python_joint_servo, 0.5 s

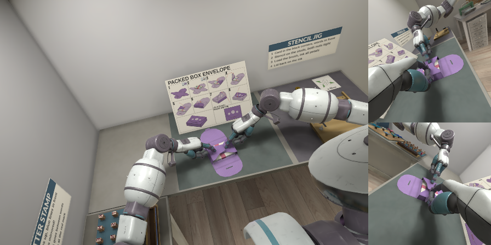R joints 93 37 -68 101 88 -59 -27, 700 23 25, -1 11 -99, 15 98 10, 0, tips 45 96 117, 40 136 150, 7 50 80. L joints 71 57 -40 101 101 -67 -48, 689 247 27, 1 -17 -98, -26 95 -17, 0, tips 44 -96 117, 40 -136 150, 8 -50 81. Torso joints 367. Base. Camera -7 311 991, 70 -4 -71, -26 -95 -20
right.servo_j([1.632, 0.645, -1.192, 1.756, 1.540, -1.026, -0.473])
right.gripper.move(0.000)
right.move_thumb(0.045, 0.096, 0.117)
right.move_index(0.040, 0.136, 0.150)
right.move_middle(0.007, 0.050, 0.080)
left.servo_j([1.245, 0.991, -0.692, 1.770, 1.760, -1.166, -0.829])
left.gripper.move(0.000)
left.move_thumb(0.044, -0.096, 0.117)
left.move_index(0.040, -0.136, 0.150)
left.move_middle(0.008, -0.050, 0.081)
torso.move(0.367)
base.move(0.000, 0.000, 0.000)

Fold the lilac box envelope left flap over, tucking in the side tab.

right.servo_j([1.633, 0.643, -1.194, 1.755, 1.537, -1.029, -0.471])
left.servo_j([1.246, 0.987, -0.695, 1.771, 1.755, -1.165, -0.825])
left.move_index(0.040, -0.137, 0.150)
left.move_middle(0.008, -0.050, 0.080)
